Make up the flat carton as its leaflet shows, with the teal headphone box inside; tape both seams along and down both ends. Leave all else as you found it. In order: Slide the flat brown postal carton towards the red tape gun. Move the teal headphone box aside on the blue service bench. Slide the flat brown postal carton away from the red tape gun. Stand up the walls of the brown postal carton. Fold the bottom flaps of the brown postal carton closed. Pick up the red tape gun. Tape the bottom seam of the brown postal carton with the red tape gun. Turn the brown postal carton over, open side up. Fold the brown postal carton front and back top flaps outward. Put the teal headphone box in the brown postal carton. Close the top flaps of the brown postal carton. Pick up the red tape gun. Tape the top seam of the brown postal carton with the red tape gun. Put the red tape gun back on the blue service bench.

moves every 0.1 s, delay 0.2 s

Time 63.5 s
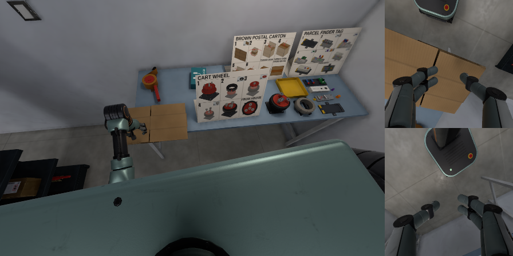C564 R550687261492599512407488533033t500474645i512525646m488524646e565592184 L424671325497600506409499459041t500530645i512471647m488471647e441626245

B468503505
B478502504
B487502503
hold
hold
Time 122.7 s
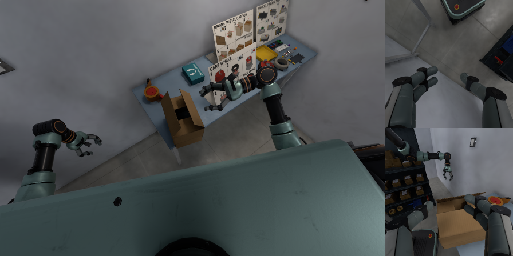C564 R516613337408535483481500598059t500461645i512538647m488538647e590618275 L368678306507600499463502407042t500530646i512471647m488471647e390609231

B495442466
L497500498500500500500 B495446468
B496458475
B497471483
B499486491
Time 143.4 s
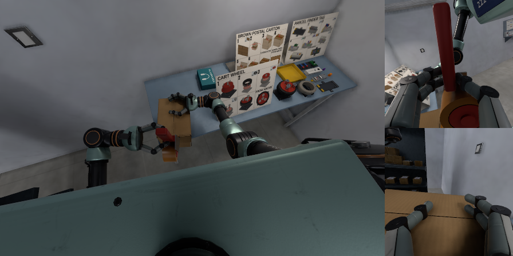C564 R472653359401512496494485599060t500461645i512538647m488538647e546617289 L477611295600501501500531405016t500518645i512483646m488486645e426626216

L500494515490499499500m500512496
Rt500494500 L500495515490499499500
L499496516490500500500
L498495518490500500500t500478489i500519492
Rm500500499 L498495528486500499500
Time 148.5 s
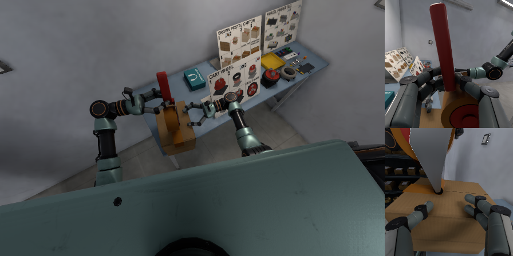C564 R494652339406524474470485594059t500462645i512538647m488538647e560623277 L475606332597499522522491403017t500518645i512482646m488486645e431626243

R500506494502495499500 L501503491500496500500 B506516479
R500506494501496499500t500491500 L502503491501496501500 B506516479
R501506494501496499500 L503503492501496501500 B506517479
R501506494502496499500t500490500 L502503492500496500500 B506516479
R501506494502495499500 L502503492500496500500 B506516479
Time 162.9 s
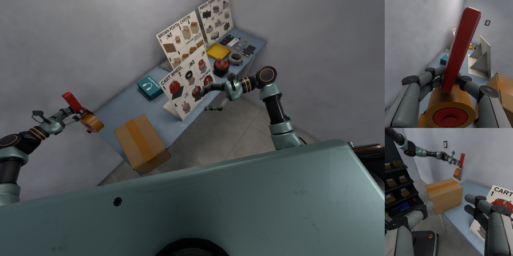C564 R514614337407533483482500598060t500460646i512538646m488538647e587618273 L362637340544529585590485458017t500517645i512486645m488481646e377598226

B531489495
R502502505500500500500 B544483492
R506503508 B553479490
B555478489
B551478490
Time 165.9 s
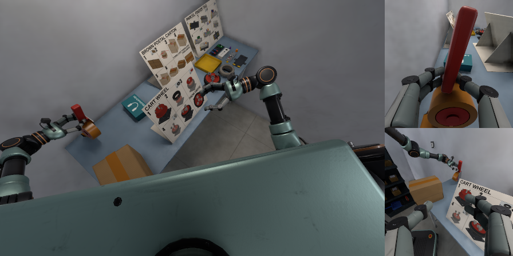C564 R515614337408534483482500598060t500460646i512538646m488538647e589618274 L357653336548542577583508444017t500517645i512485646m488482645e381600237

L517517494494511514500
L516517494493511514500m500521490
L515515493493511513500t500480491i500509497
L515513492493512513500i500508498m500520491
L513513490493512513500t500480491
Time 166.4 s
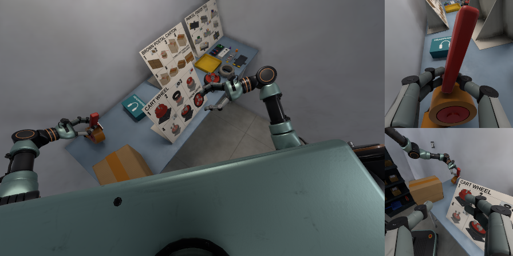C564 R515614337408534483482500598060t500460646i512538646m488538647e589618274 L366663334549562561565520427017t500518645i512486645m488483645e384603237

L512514490493511513500
L511514490493511513500
L510514489493511513500
L508514488493511513500t500480491i500506498m500519492
L507514487493511513500
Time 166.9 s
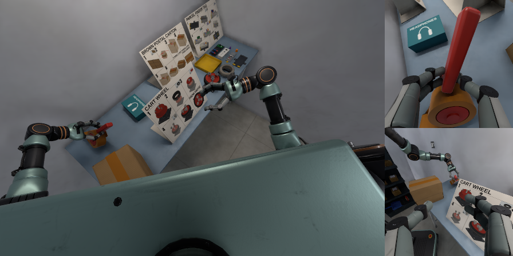C564 R515614337408534483482500598060t500460646i512538646m488538647e589618274 L372671329542580543543524413017t500518646i512486646m488483644e387606237

L505514486493511513500
L505514486493511513500
L503515485493511513500
L502515485493512513500
L499514485493511513500
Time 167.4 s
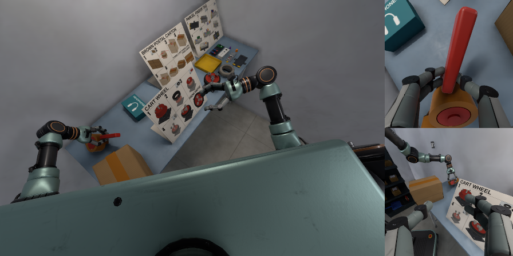C564 R514614337408534483482500598060t500460646i512538646m488538647e589618274 L374680322528593525518521404017t500518646i512486646m488483644e391610237

L499514486494511513500
L497515485494511514500
L496515484493511514500
L494514483493512514500
L494511485494511512500i500508497m500518492
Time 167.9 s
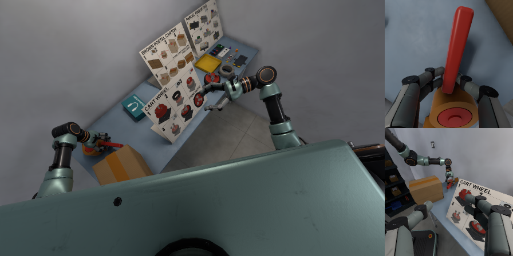C564 R514614337408534483482500598060t500460646i512538646m488538647e589618274 L373689315508599510493511401017t500518645i512485646m488483645e398615236

L496507491497506508500
hold
L500499499
L501499499500500500500
R500499499499500500500t500503500i500498500m500498500 Lt500485494i500507498m500515495
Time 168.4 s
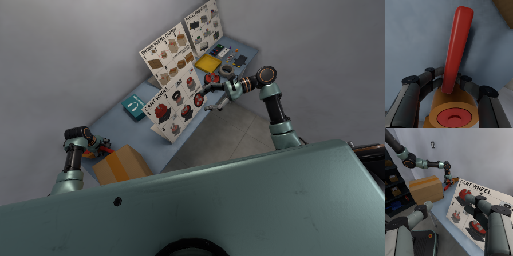C564 R514614337408534483482500598060t500460646i512538646m488538647e589618274 L370694309491600502478500402017t500518645i512485646m488483645e402618235

R500501500495502499500t500505499i500496500m500496499 Lt500495498i500502499m500505498
R500503502491503499500t500502500i500498500m500498500 Lt500501500i500499500m500499500
R499505502489504498500t500505499i500496499m500495499 Lt500502500i500498500m500498500
R499504502489505498500t500499500i500500501m500500501 Lt500503500i500497500m500498500
R499504502489505498500t500499500i500501500m500501500 Lt500504500i500496500m500497500
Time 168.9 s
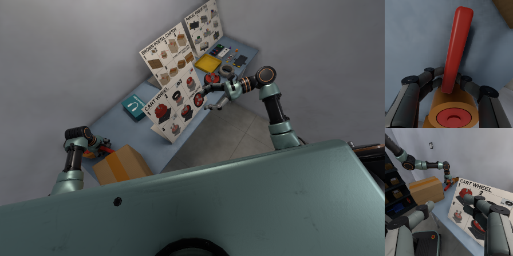C564 R514615338407534483484507598054t500464645i512536647m488535646e588618274 L371694309491600502478500402019t500519645i512484646m488481645e402618235

R499505503489504498500i500501500 L500497499t500513500i500487500m500487501
R499504503489504498500 L500487499t500515500i500484500m500484501
R499504503489504498500 L500475499i500486500m500489501
R499504502489505498500 L500461499
R499504502489505498500 L502454499500499499500m500498500
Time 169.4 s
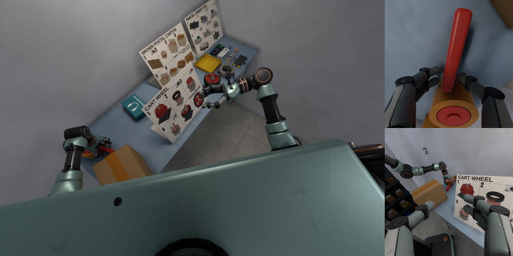C564 R513617340407533483492527596055t500464645i512535646m488536647e586619275 L370692309491600502478500402042t500531646i512473647m488470646e401617234

R499504502489504499500 L509467503499493496500
R499504502489504499500 L516485508498487493500
R499505503488505498500 L520496511497483491500
R499504504489505498500 L519497511496482491500
R499504503489504498500 L518496509495482492500
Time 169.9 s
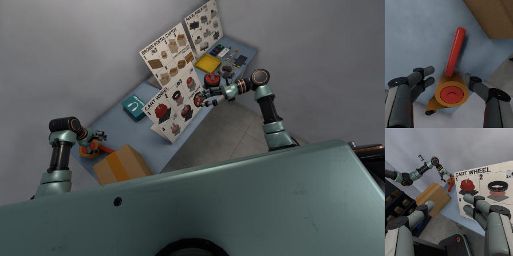C564 R513620342407532484501547588055t500463645i512535646m488536647e584619276 L374676311496600501488500401054t500536646i512465646m488465646e397615234

R499504502489504498500 L517496508495482492500
R499504502489504498500 L517496507495482493500
R499504502489504498500 L516495507495482493500
R499504502489504498500 L515495507494483493500
R499504502489505498500 L515495506493482494500
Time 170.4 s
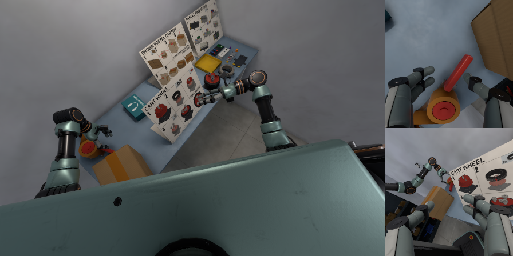C564 R512623344407533484509564576055t500463645i512535646m488536647e581620276 L384675316512599493520491403054t500536646i512465646m488465646e400615243

R499504502489505498500 L513495506493482495500
R499505502489505498500 L513494505494482494500
R499504503488504499500 L512494504493482494500
R499504502489504499500 L511494504493483495500
R499504502489504498500 L511494504493483495500
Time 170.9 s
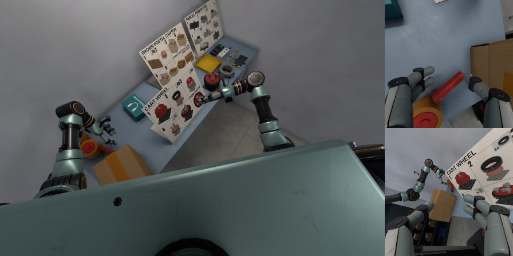C564 R511625345407533485518578560055t500463645i512535646m488536647e580620276 L391673319526596488549476416054t500536646i512465646m488465646e402614251

R499504503489505498500 L511493504493482495500
R499503503489504498500 L510493503492482496500
R499504502489504498500 L510492503492482496500
R499504502489504498500 L510493502492483496500
R499504502489505498500 L510493502492482496500
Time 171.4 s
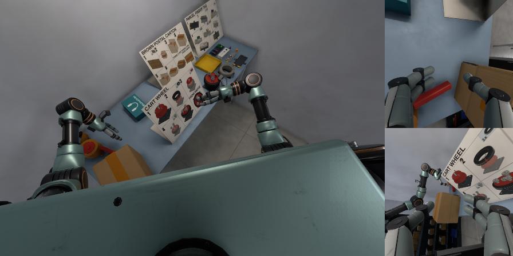C564 R510628347406532486524588541055t500463645i512535646m488536647e578620278 L397670322538591486570461440054t500536646i512465646m488465646e403613255

R499504503489505498500 L510492503492482495500
R499505502489505498500 L510491503492482495500
R499504502489504498500 L510491503492483496500
R499504502488504498500 L510491503492482496500
R499504503488504498500 L510491503492482496500
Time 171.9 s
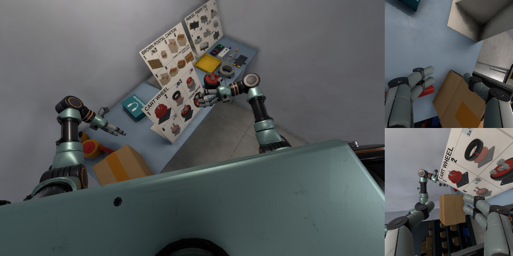C564 R509631349406532487529593521055t500463645i512535646m488536647e576620278 L402666323550586487581448471054t500536646i512465646m488465646e402612257

R499504503489504498500 L510491503492483496500
R499504503489505498500 L511491504492483495500
R499504502489505498500 L511491504492482495500
R499504502489504499500 L511491504492482495500
R499504502489504499500 L511490504492482495500
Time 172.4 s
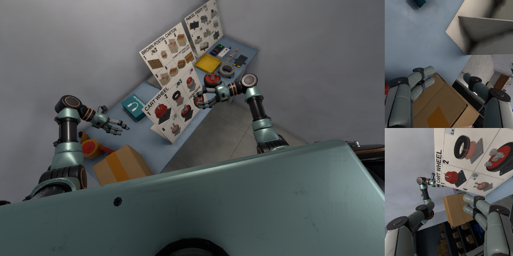C564 R509633351406533487533594498055t500463645i512535646m488536647e574620280 L408662326560580492580441506054t500536646i512465646m488465646e402612256

R499504502489504498500 L511491503492483494500
R499504503489505498500 L511491504493483494500
R499504503489505498500 L511490504492483493500
R499504502489504498500 L511490504492483493500
R499504502489504498500 L511490504492483493500
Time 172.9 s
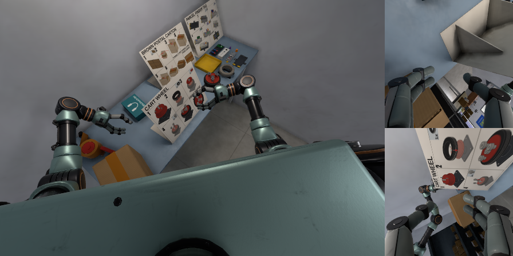C564 R508636353406533488535591476055t500463645i512535646m488536647e573620281 L414657329568573501567437539055t500536646i512465646m488465646e401613253

R499504502489504498500 L510491504493484493500
R499504503489505498500 L510491504492483492500
R499504503489505498500 L510491504492483491500
R499504502489504498500 L509491503493484491500
R499504502488504498500 L508491503493485490500
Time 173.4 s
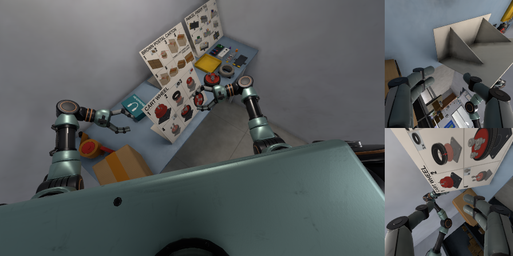C564 R507639355406533488535582455055t500463645i512535646m488536647e571620282 L419652332575565513542437565055t500536646i512465646m488464646e401614248

R499504503489504498500 L508492503493485490500
R499504503489505498500 L508491503493485489500
R499504502489504498500 L508492502493486489500
R500504502489504498500 L507491502492486488500
R499504502489504498500 L506492502492486488500
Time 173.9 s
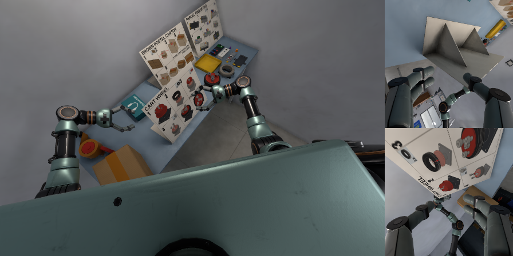C564 R506641357407534489533570436055t500463645i512535646m488536647e570619284 L424648334580553527510443582055t500536646i512465646m488464646e400615242

R499504503489505498500 L506492502493487487500
R499504503489505499500 L505492501494488487500
R499503502490504499500 L505492501493488487500
R499501501494502499500 L503494500496493491500
R500500500
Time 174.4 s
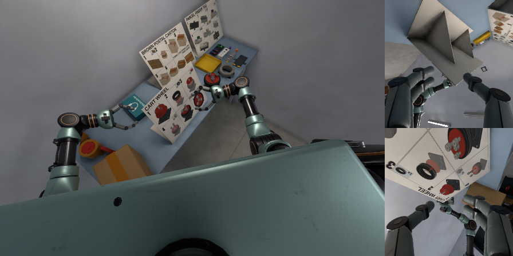C564 R506644359407535489529554421055t500463645i512535646m488536647e568619286 L427644336582540541478457587055t500536646i512465646m488464646e400616236

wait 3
L501499499
hold
L500500500
hold
R500499499
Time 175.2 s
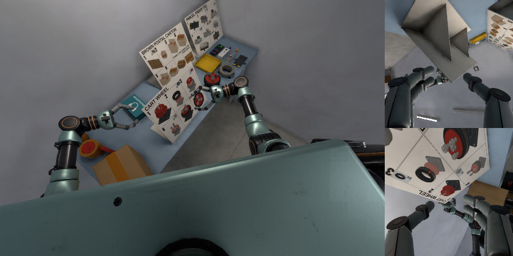C564 R505645359407535489528549418055t500463645i512535646m488536647e568618287 L428642337583535544469462587055t500536646i512465646m488464646e400617234

hold
hold
B497501503
B489505510
B478510522
B466515533
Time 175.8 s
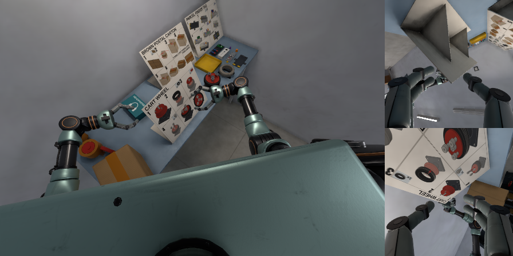C564 R505645359407535489528549418055t500463645i512535646m488536647e567618286 L427643337583535544469462587055t500536646i512465646m488464646e400617234

B456519542
B446522551
B441524556
B439525558
R502499500 B441524557
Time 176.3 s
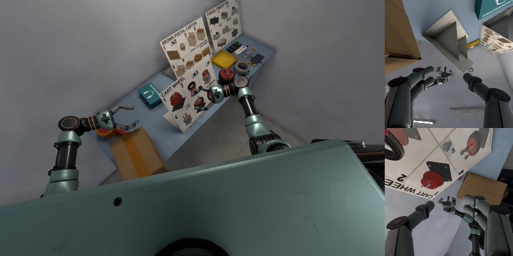C564 R505645358407535489528549418055t500463645i512535646m488536647e568618285 L428643336583535544469462587055t500536646i512465646m488464646e400617232

B442523557
B450520550
B456518543
B466515533
B478510522
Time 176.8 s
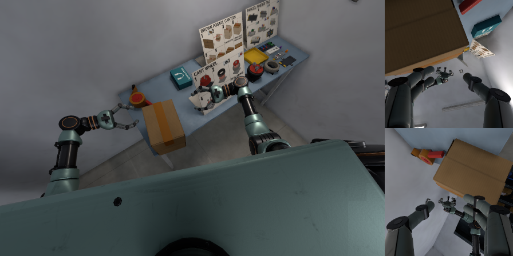C564 R505645360407535489528549418055t500463645i512535646m488536647e568618288 L428643337583535544469462587055t500536646i512465646m488464646e401617235

B491504510
hold
hold
hold
R500498497500500500500
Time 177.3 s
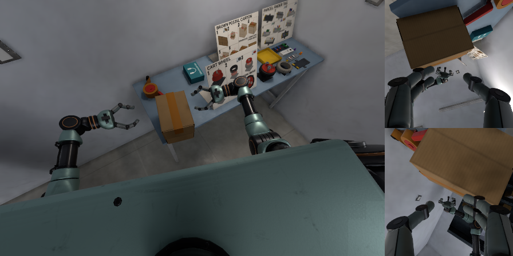C564 R506644360407535489528549418055t500463645i512535646m488536647e568618289 L428643338583534545469462587055t500536646i512465646m488464646e401617236

hold
hold
R500499499
hold
hold
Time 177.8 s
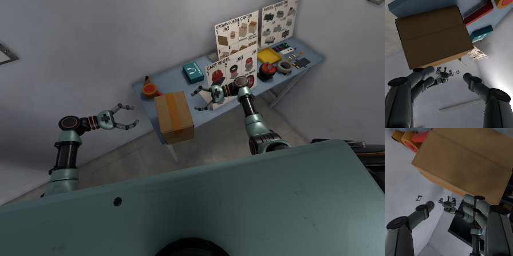C564 R505644360407535489528549417055t500463645i512535646m488536647e568618287 L427643337583535544469462587055t500536646i512465646m488464646e401617235

hold
R500500498 L500500498
R500505497e500506501 L500505497e500507501
R501513498e500515501 L501513498e500515501
R501521499e499520502 L501521500e501522502
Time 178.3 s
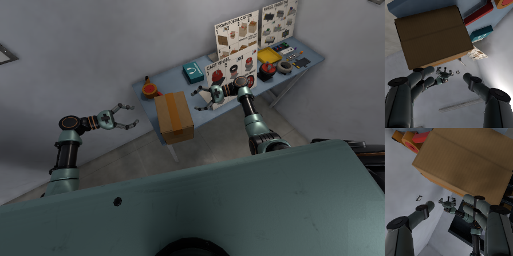C564 R505645359407535489528549417055t500463645i512535646m488536647e567618287 L427643337583535544469462587055t500536646i512465646m488464646e400617234

R501526500e499521502 L501526501e503523503
R500525500e498520502 L500525500e502522502
R500522499e499521502 L500522498e501522501
R501519499e500521501 L500519498e500521501
R501520498e500521501 L501520498e500521501
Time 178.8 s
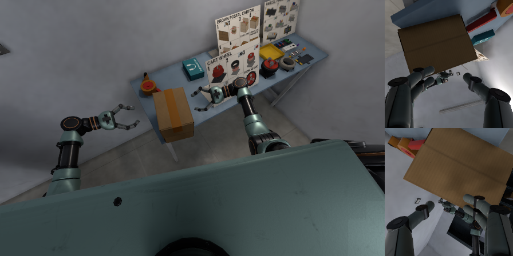C564 R505647359407535489528549417055t500463645i512535646m488536647e567618287 L427645337583535544469462587055t500536646i512465646m488464646e401617235

R501520499e499521501 L501520499e501522502
R500519499e499521501 L501519499e500522501
R500514500e500521501 L500514500e498520501
R500507499e500514501 L500507499e498513501
R501501499
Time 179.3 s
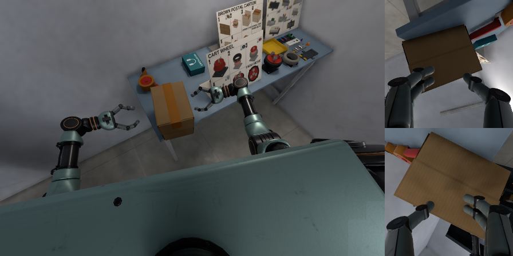C564 R505646360407535489528549417055t500463645i512535646m488536647e567618287 L427644337583535544469462587055t500536646i512465646m488464646e401617235

hold
hold
hold
L507500503504503499500
R501500500 L513501507507506499500
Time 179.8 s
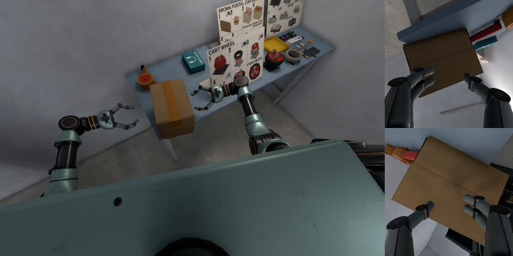C564 R505645360407535489528549417055t500463645i512535646m488536647e567618287 L427642337583535544469462587055t500536646i512465646m488464646e400617234

R502500501 L516501509508508499500
R502500502 L517501510508507500500
R502499502 L524503511504505504500
R501500501 L531506511501504507500
R495505498 L529508509499502506500
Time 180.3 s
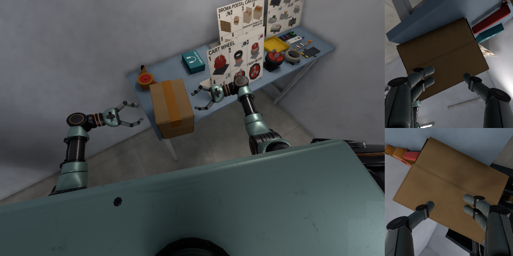C564 R506645360407535489528549417055t500463645i512535646m488536647e567618287 L433643341587529540477453585055t500536646i512465646m488464646e406619241

R488509496 L522510505
R486508495 L515508503500500501500
R486505495 L512505502
R488501495 L510502502
R491499496 L510500501
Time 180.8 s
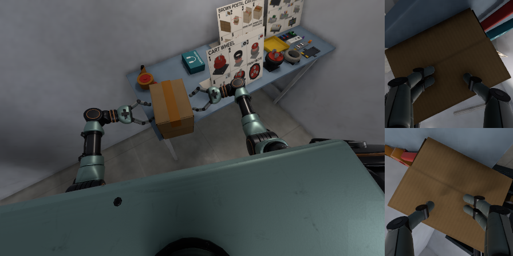C564 R502648360407535489528549417055t500463645i512535646m488536647e564618287 L446648345586535537483451586055t500536646i512465646m488464646e416622246

R493498497 L508498501
R493496497500499501500 L508496501500501499500m500500501
R493489497499497506500m500499501 L507489501502503494500
R493480498497495511500t500499501 L507481501503504489500t500501501
R492472498496494515500m500498501 L507473502504506485500
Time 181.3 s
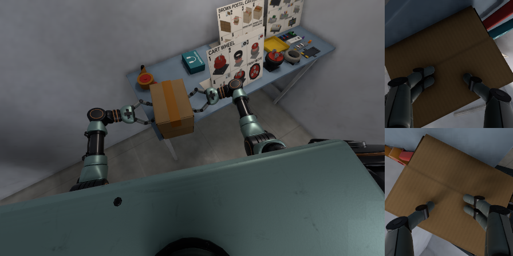C564 R500648359407535489528549417055t500464645i512535646m488537646e563619287 L448648346586535537483451586055t500536645i512465646m488464646e417622247

R492468498496493517500 L507468502505507483500
R492469498495493518500t500499501 L507468502505507482500
R492474498497493517500m500498501 L507473502506507484500t500501501m500501502
R493484497507495513500t500499501 L507483501513505492500t500501501
R493492497519498510500 L507492501521502501500
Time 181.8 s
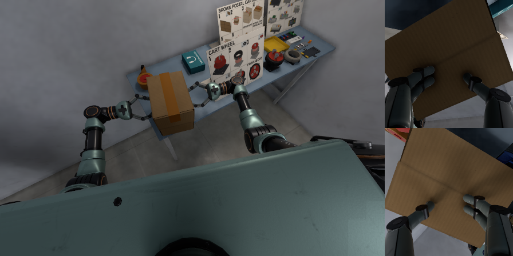C564 R499635359403510478524550417055t500463645i512535646m488536646e563615294 L448635346595510529479450584055t500536645i512465646m488464646e415620252

R494497496531500510500t500500501 L507497500532500508500
R494497496542500512500i500501501 L507497500542500511500
R493498497548500513500t500501501m500500502 L507498500548500513500m500499501
R493498497552500515500 L506498501553500514500
R493498497553500515500 L506498501553500514500
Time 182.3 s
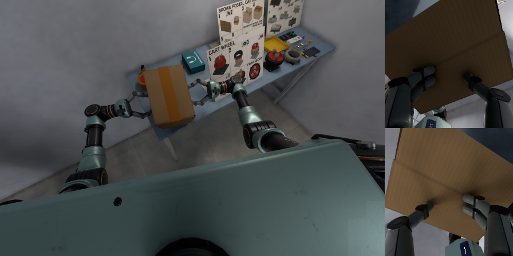C564 R499631359403500474515582445055t500462646i512535646m488535646e562613297 L449631346597500526486418556055t500537646i512465646m488465647e415619255

R493498497554500515500i500501500m500500501 L507498501554500514500
R493498497553500515500 L507497500554500514500m500498501
R493498497554500515500t500500499 L507497500554500514500
R493498497555500516500 L507498500555500514500
R493498497553500515500t500501499 L507498500554500514500t500500499
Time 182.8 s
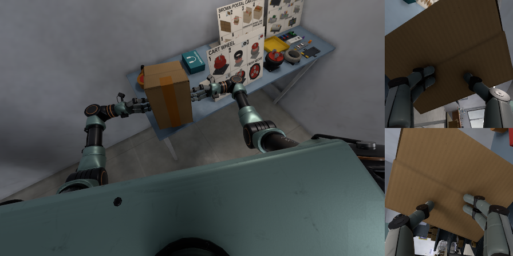C564 R499631359403500474491593535055t500463646i512536647m488535647e562613297 L448631346597501525510407465055t500537646i512464646m488465647e415619255

R493497496553500515500i500499500 L507498500554500514500m500498501
R493497496554499516500 L507498500554500514500
R494498496553499516500m500501500 L507498500553501513500m500498501
R493498497550499515500 L506497501551501513500i500500501
R494498497544499513500 L506497501544502511500t500499501m500497501
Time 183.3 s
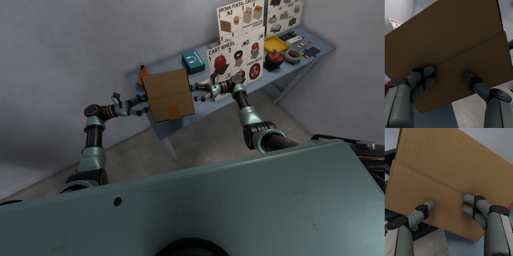C564 R499631359403501475476518595055t500463645i512536647m488535647e562613296 L449631346596501527527482405055t500537645i512464646m488465647e415619254

R494499496534499509500 L506499500534501509500
R494506495520503501500t500501501 L506506501519500509500
R494514494509508494500 L504514503506498510500i500501501
R494521492504513491500i500499501 L504520507500498510500
R494526491502516490500i500499501 L503525510498500510500m500501500
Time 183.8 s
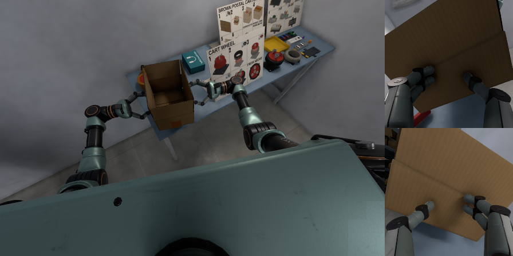C564 R499632359403502477479451585055t500463645i512536646m488535646e562614294 L448633346596503527523549416055t500536645i512464646m488464647e416619254

R493530492502517490500 L504529511499501510500
R493532492502517491500 L504532511499500510500m500502499
R492534493501516491500t500502500m500499500 L505535509499498510500
R492535494501513491500 L506535506499497509500
R492527496501508494500i500499501 L507527503500497506500
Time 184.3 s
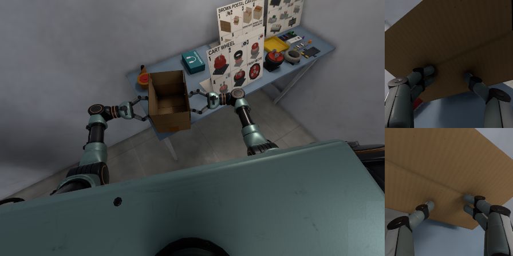C564 R499648357402520504493449586056t500463646i512536646m488536647e566623276 L446648350594520528514551415056t500537645i512464647m488464647e416617261

R493518498 L508519501
R493510499 L509511501
R494508499i500497501 L508508501t500501501
R500506501t500497501i500496501 L502506501t500503501i500504500
R507504502t500496501i500494501 L495504501t500504501
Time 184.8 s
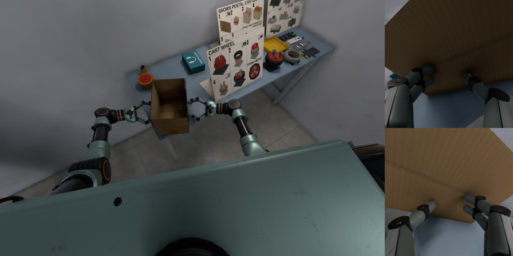C564 R499660357406528517500448586053t500467645i512538647m488535647e565625271 L445660353591529531512552415053t500534645i512462647m488465647e417615265

R515494503 L487494500i500505500
R521482501i500499500 L480482498i500501500
R515484497i500501499 L486484495i500499500
Ri500502499 L495493496
hold
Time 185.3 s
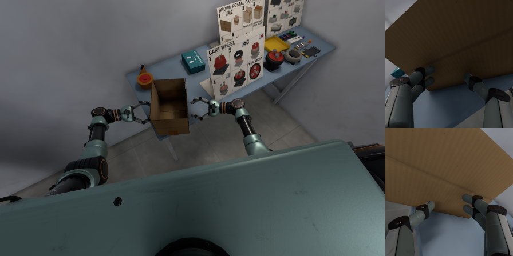C564 R504658356406529517500449586053t500464646i512533648m488535647e569625269 L441658352591529531512551415054t500537646i512466647m488465647e415614263

hold
hold
hold
L500498498
hold
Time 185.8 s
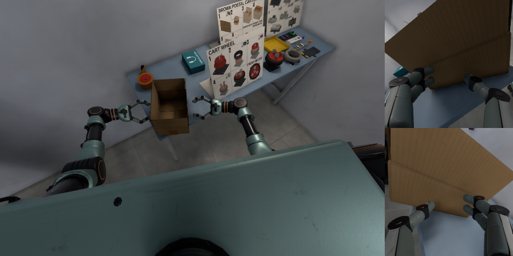C564 R505657357406529517500449586054t500464646i512535647m488535647e570625269 L439657352591529531512551415055t500537646i512465647m488465647e414614263

hold
L500499499
hold
hold
R502478493499500497500t500492500i500508500m500508500 L497480496498499502500t500508500i500492500m500492500
